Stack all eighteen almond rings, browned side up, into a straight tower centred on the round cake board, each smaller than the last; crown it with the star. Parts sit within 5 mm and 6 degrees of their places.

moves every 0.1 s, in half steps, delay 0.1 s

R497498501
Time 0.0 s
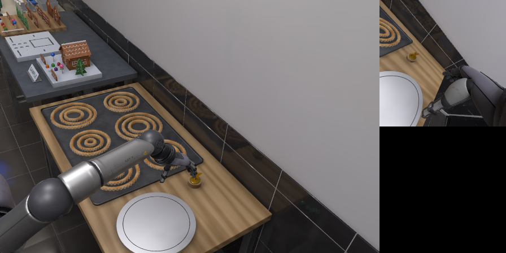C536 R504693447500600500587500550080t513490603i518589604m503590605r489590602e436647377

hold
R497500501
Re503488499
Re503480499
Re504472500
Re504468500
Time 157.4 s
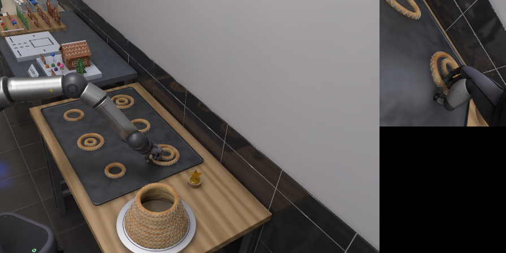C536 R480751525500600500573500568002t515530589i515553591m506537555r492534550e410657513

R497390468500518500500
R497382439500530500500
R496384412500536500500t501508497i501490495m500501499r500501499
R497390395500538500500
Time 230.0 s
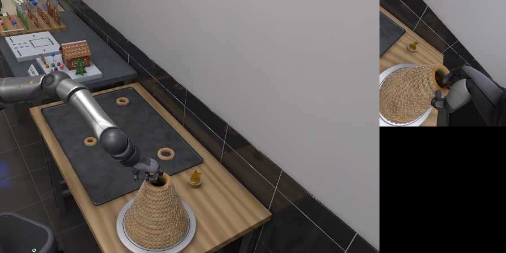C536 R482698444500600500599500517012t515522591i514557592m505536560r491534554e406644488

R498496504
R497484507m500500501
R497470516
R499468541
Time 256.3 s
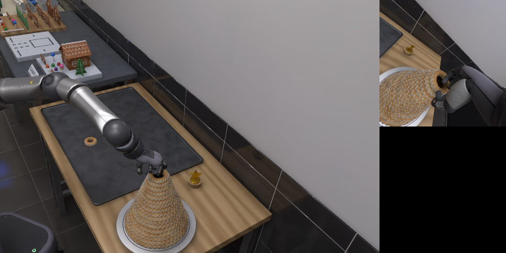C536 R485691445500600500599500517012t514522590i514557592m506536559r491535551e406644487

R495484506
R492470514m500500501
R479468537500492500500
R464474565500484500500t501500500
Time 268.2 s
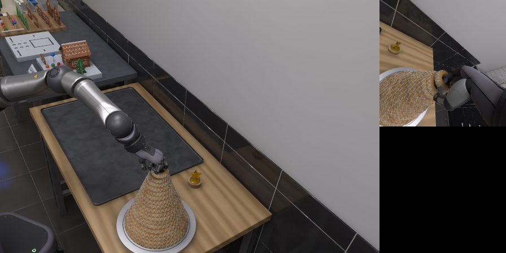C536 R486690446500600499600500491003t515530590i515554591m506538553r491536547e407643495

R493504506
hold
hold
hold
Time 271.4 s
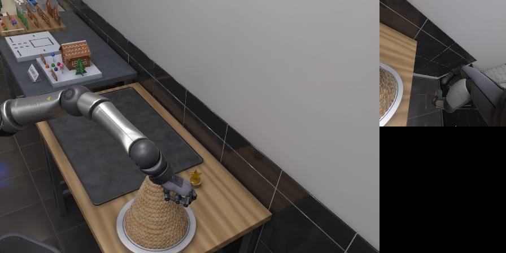C536 R509687411500600499600500491009t515524590i515555591m506536562r491534555e428640464

R496496505 B475464500
B482474500
B489485500
B496495500
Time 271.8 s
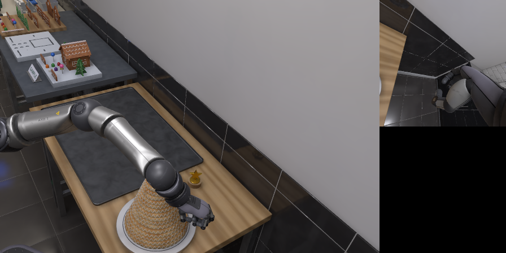C536 R519687396500600500600500491009t515524590i515555591m506536562r491534555e439640448

hold
hold
hold
hold
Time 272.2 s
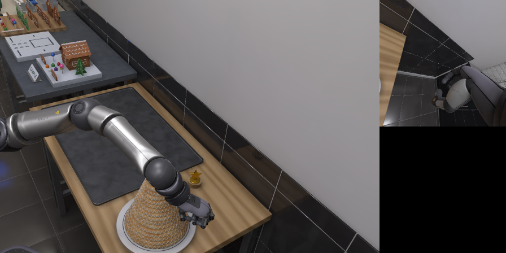C536 R518686397500600499600500491009t515524590i515555591m506536562r491534555e440640447

hold
hold
hold
Rt500499501i500501501
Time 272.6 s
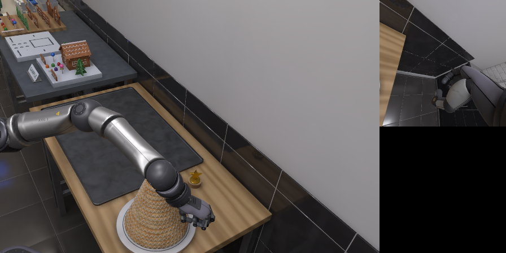C536 R518686396500600499600500491009t515524590i515555591m506536562r491534555e440640446

Rt500496505i499505506m499500506
Rt500486512i500517513m499505522
Rt501474513i502527512m499526538
Rt500472508i503525505m501547535
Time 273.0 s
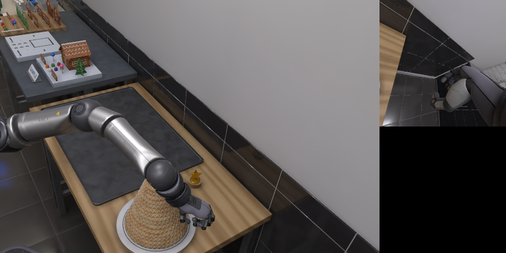C536 R518687396500600499600500491025t515515599i515569603m503537577r491534555e440640446

Rt498480501i504512500m502548520
Ri502505499m500531504
Rt498496499i502502500m500513500
hold
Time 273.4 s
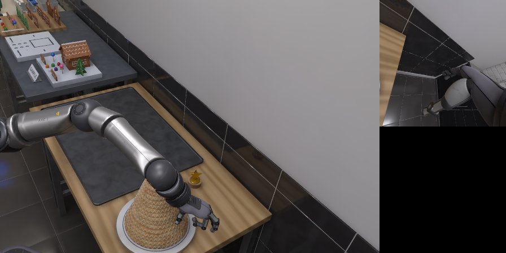C536 R518687396500600499600500491080t513491603i519589604m506587605r491534555e440640446

Ri501500500m500502500
R498496504t500511501i501494501m500494500
R499484513i500488501m500488500
R498476530500496500500t500513501i500489500m500489500
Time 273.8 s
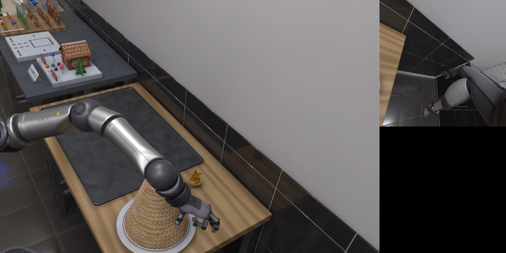C536 R518686397500600499600500491077t513495604i520584606m505586606r491534555e440640446

R497474560496486500500t500512500m500489500
R497480589494474499500t500512500i500493499m500489500
R499486614491462500500t500512500i500489500m500488500
R499492629489456500500t500512500i500488500m500488500
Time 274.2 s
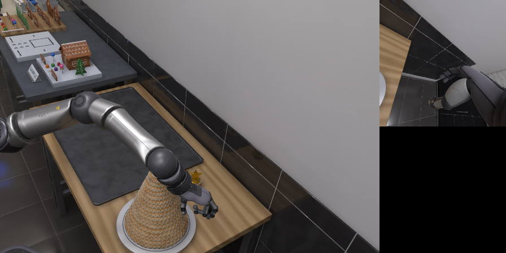C536 R518683406500600497600500499049t513510605i520572605m505571606r491534555e439637452

R498496635487452499500i500489500
R498500637488450497500t500507499i500497500m500496499
R497508639488448497500t500499500i500499500m500498500e476480559
R498518637490448498500t500506499i500496499m500496499
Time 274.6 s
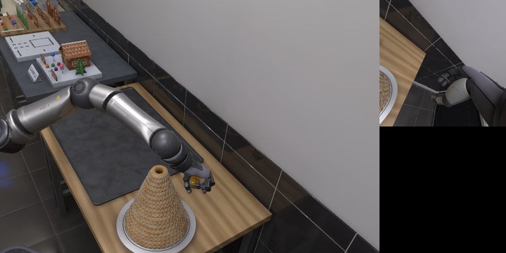C536 R519683427503600491597500525028t513521604i520561606m505561605r491534555e436634463

R498528635491448496500t502519494i499488497m500489497r500500498
R498538631491450496500t500501500i500499500m500499500r501500500
R497546628490450493500t500494501i501502501r500500501
R496556625490450493500t499489503
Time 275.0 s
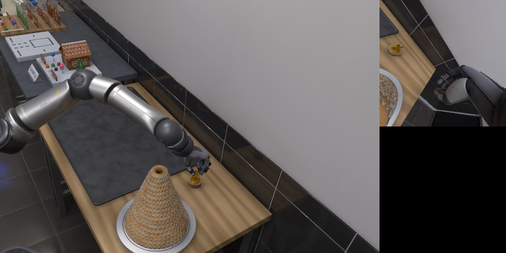C536 R519687448508599487586500551015t513528603i519556605m505556604r492534555e432632472

R496562621491450491500
R497570615493450492500i500501500
R496576610493450492500
R495580608493450490500
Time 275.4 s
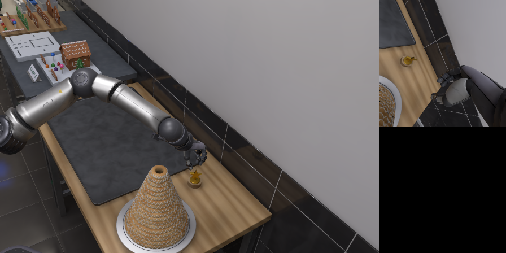C536 R519698467516597485569500573026t512520605i520558605m505559605r491534556e431634479

R496582606493450490500
R494584605494450489500e516538509
R495584603496448489500
R495584599496450489500
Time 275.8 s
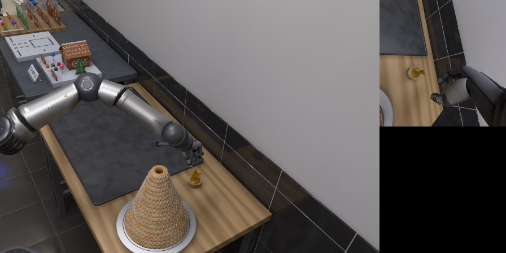C536 R519711484525596486546500589026t512520605i520559605m505559605r491534556e432640482

R497582584498456490500
R497576569500464491500
R497564545501476494500
R497548527
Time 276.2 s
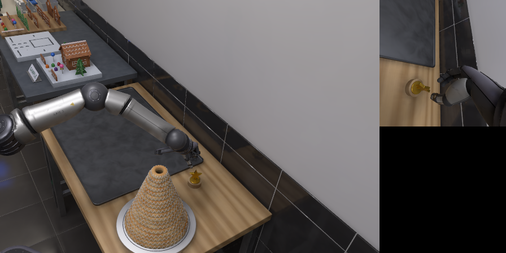C536 R519724497533594492524500597026t512520605i520559605m505559605r491534556e435648483

hold
hold
R497502501500500500500
hold
